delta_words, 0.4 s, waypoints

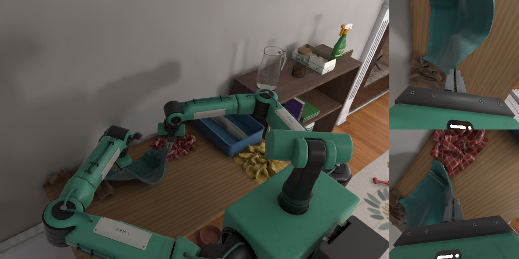R -74 972 993, -11 98 13, 99 10 6, 3. L -261 974 850, -11 99 14, 60 17 -78, 3. Base. Camera 1158, 3 66 75, 100 -4 0

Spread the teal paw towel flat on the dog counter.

R right 17 up 47 near 11 tipaway 1 cw 6 tipleft 2 open 2 L right 7 up 47 near 15 tipaway 0 open 2 B500500500
